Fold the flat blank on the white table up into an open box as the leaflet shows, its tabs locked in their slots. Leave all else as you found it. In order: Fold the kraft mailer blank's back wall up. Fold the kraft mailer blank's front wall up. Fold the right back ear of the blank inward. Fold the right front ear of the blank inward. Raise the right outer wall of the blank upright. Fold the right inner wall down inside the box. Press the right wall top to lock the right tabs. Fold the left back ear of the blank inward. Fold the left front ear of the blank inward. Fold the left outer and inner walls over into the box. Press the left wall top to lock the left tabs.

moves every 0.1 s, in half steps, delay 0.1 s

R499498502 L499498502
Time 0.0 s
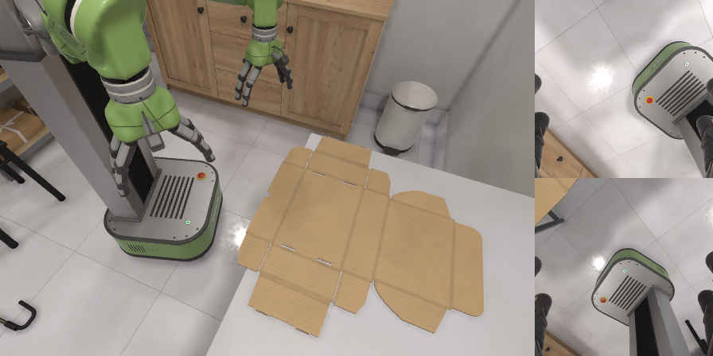C552 R458593335502600499413502451126t518426647i518574647m482574647r482426647e409559389 L501622429501600498417500444126t518574647i518426647m482426647r482574647e437560475

B501498496
B503492484
B505484468
B506476454
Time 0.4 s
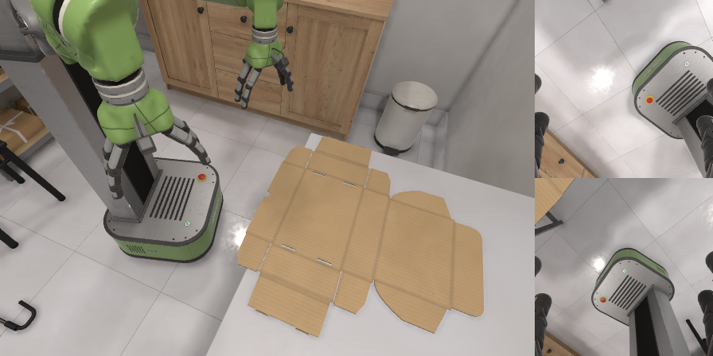C552 R452592327502600499410501457126t518426647i518574647m482574647r482426647e407559384 L500622418501600497413499450126t518574647i518426647m482426647r482574647e439560470

B508470442
B509466434
B510464430
B509464430
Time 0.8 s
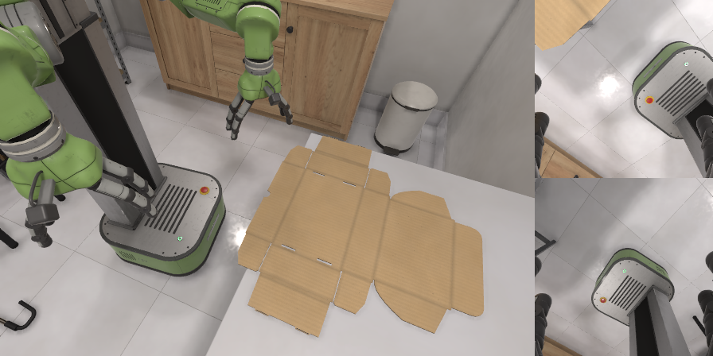C552 R429593300502600499403502475126t518426647i518574647m482574647r482426647e397559367 L494622380500600498405500468126t518574647i518426647m482426647r482574647e445560445

B509467433
B508471440
B506476451
B504482466
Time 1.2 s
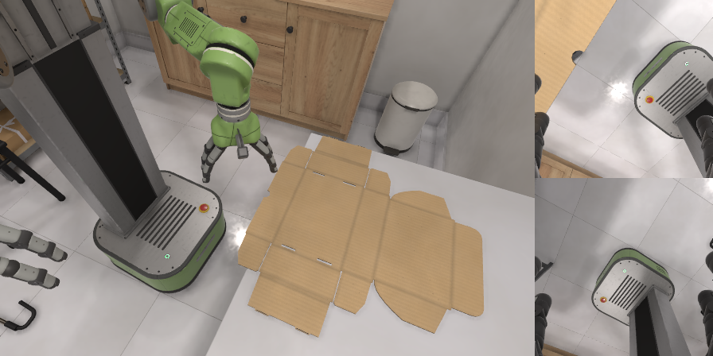C552 R408593284502600499400502490126t518426647i518574647m482574647r482426647e384558354 L484622353500600498401500483126t518574647i518426647m482426647r482574647e445560422

B503490481
hold
hold
hold
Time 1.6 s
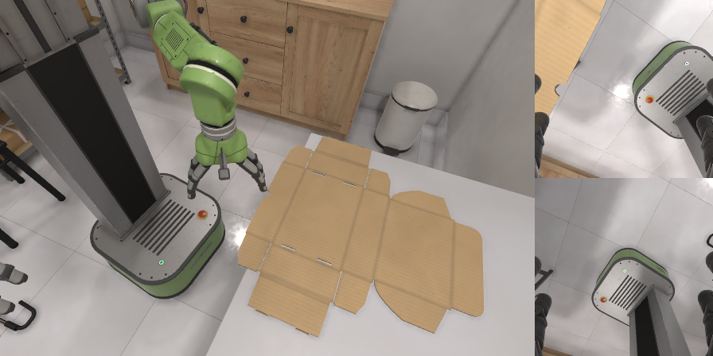C552 R403593281502600499400502494126t518426647i518574647m482574647r482426647e382558352 L482622348500600498401500486126t518574647i518426647m482426647r482574647e445560417

hold
hold
hold
hold
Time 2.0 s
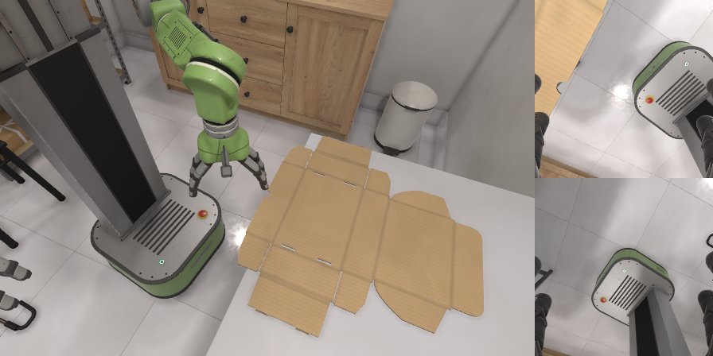C552 R403593282502600499400502494126t518426647i518574647m482574647r482426647e382559351 L482622348500600498401500486126t518574647i518426647m482426647r482574647e445560417

L499500502
hold
hold
R528508504491496506500t500505500i500495500m500495500r500505500 L522494505495492489500t500494500i500506500m500506500r500494500
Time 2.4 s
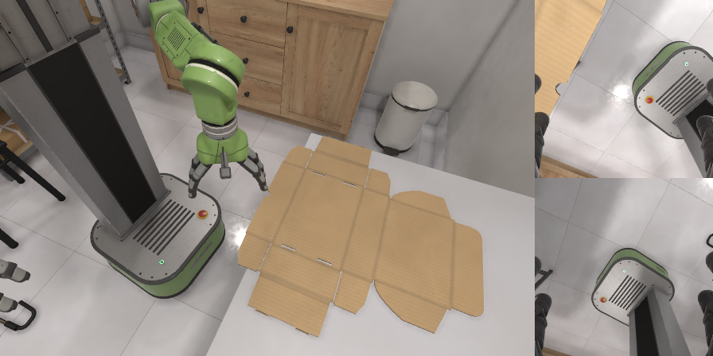C552 R403593282501600498400501493126t518426647i518574647m482574647r482426647e382558351 L482622348501600497401500486126t518574647i518426647m482426647r482574647e445560417

R558520502480490513500t500511500i500489500m500489500r500511500e507520513 L547492505492484477500t500489500i500511500m500511500r500489500
R590528505469486518500t500512500i500488500m500489500r500511500 L572486507488478466500t500488500i500512500m500512500r500488500
R609528509459484516500t500510500i500489500m500489500r500511500 L589482510481472457500t500491500i500511500m500511500r500489500
R616522511452484507500t500507500i500489500m500489500r500511500 L597474510479470454500t500493500i500511500m500511500r500489500
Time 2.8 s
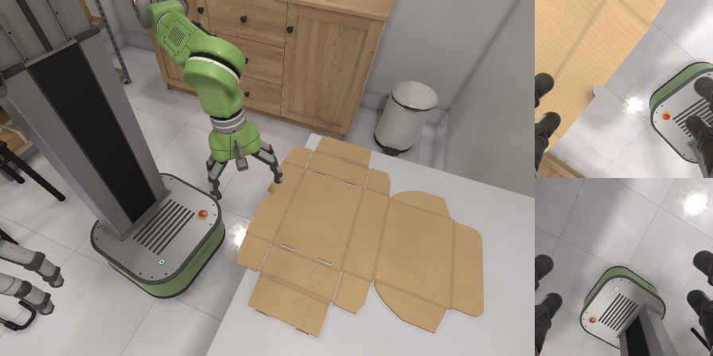C552 R423599281490596473402486485104t518440647i518560647m482560647r482440647e384565354 L499619349528595489409523467104t518560647i518440647m482440647r482560647e444563421

R611516510452484497500t500505500i500489500m500489500r500511500 L597466510476470452500t500495500i500511500m500511500r500489500
R605512510452486487500t500505500i500489500m500489500r500511500 L593460511472472451500t500495500i500511500m500511500r500489500
R601510509452486481500t500506500i500489500m500489500r500511500 L591458511470474452500t500494500i500511500m500511500r500489500
R596506506453486476500t500507500i500489500m500489500r500511500 L590456513466476455500t500493500i500511500m500511500r500489500
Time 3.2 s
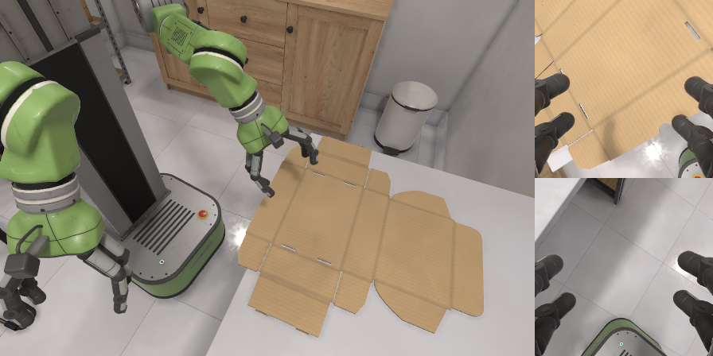C552 R446601282502581442403488480083t518447647i518547647m482547647r482453647e383574357 L521610350561577481429542443084t518553647i518453647m482453647r482547647e442568426

R591504503452486472500t500508500i500489500m500489500r500511500 L589454518465478455500t500492500i500511500m500511500r500489500
R582502501456486470500t500509500i500490500m500490500r500510500 L586458525464482453500t500491500i500510500m500510500r500490500
R576500498458484469500t500509500i500495500m500495500r500505500 L581464528462486454500t500491500i500505500m500505500r500495500
R568500494460480469500t500509500i500496500m500496500r500504500 L571472532463490457500t500491500i500504500m500504500r500496500
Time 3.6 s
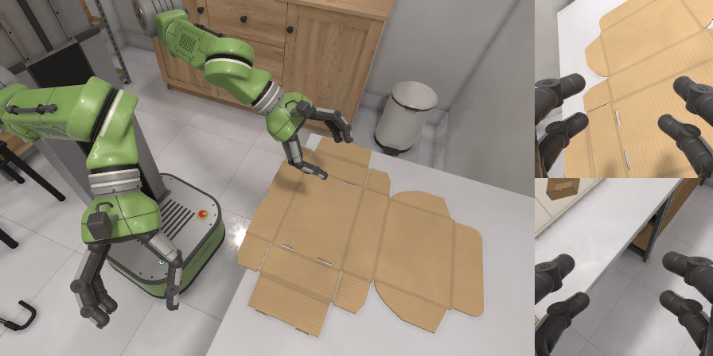C552 R462601281520560422404498474064t518456647i518537647m482537647r482463647e380579360 L538602354581552474449543426065t518544647i518463647m482463647r482537647e440573432

R562502493462478470500t500509500 L564480534464496461500t500491500
R558502492464476472500t500508499i500485497m500485497r500515497 L554492534467502465500t500492498i500515497m500515497r500485497
R556502493467472475500t500501500i500499500m500499500r500501500 L545502532470506470500t500499500i500501500m500501500r500499500
R555504497472468476500t500501500i500502500 L536512528472512478500t500499500
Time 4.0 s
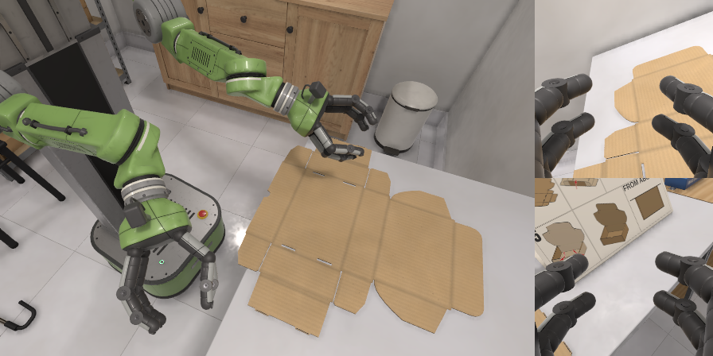C552 R476601279543532416410508457047t518465647i518528646m482529646r482471646e378582361 L550599361591523465459535416047t518535646i518472646m482472646r482528646e438578437

R556506501474464479500 L528518524475516483500
R559508506477460483500r500497500 L522524522479520491500
R562510510483458488500 L517526519483522496500
R566510517487456491500 L512522514484526500500
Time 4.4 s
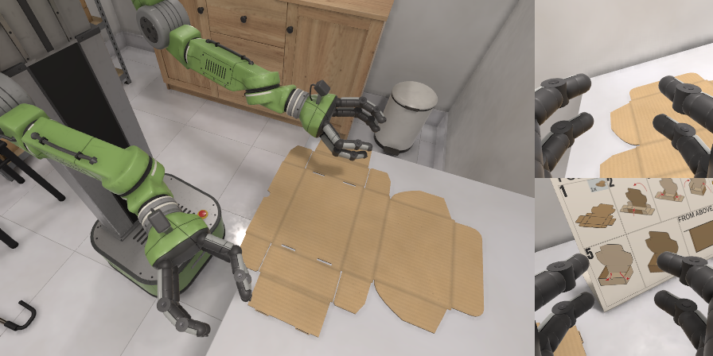C552 R491602280568513428427510433054t518465647i518535647m482535647r482465647e380584360 L555604365586510450449525418053t518535647i518466647m482466647r482534647e439583439

R569508521490452492500 L511514510484530504500
R570504526494450493500 L509506504485532508500
R571496528497448497500 L508502500487536513500
R571488532500446500500 L509492496490540517500
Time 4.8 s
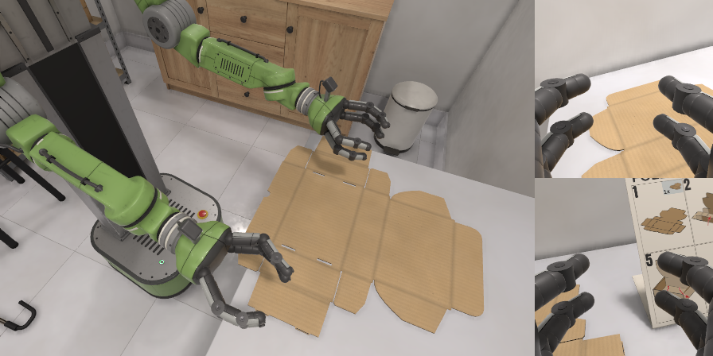C552 R507602286589506456455509411054t518465647i518535647m482535647r482465647e387583355 L557606365571508430430513430053t518535647i518465647m482465647r482535647e445580438

R570484535501446504500 L508480492494540518500
R566476536502446508500 L506470492498540519500
R562468535503444514500 L507460494503542520500
R553462531505446519500 L506450501508540523500
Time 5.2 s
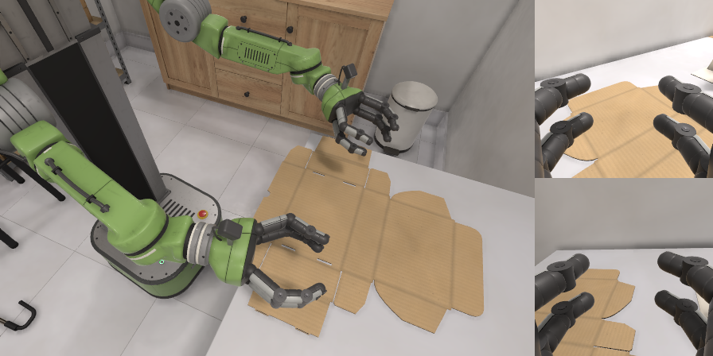C552 R522598295599511494492509401054t518465647i518535647m482535647r482465647e399577345 L558601363546515413412500453053t518535647i518465647m482465647r482535647e457574438

R546456528504450524500 L506442507514538523500
R536450520501454529500 L504436516522534522500
R526442514496456534500 L504432526527532518500
R513438503493462541500 L507430539533526517500
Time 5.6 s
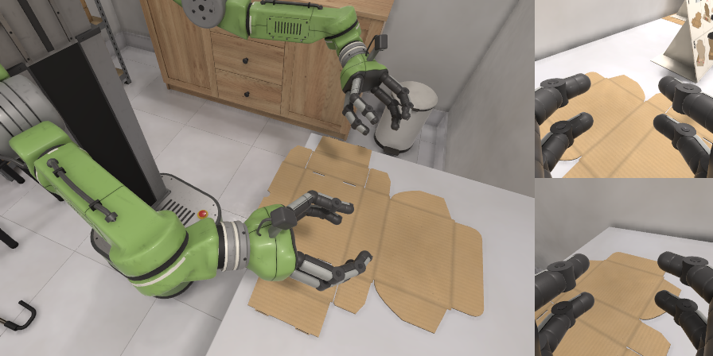C552 R531588302592530527524512404054t518465647i518535647m482535647r482465647e413565333 L559589366520533408404490475053t518535647i518465647m482465647r482535647e470564438

R502436493490468544500 L509430547537520516500
R495444487489478540500 L509440545534512512500
R492456485491486531500 L507454537529508508500
R491474490494492518500 L501472522517504504500
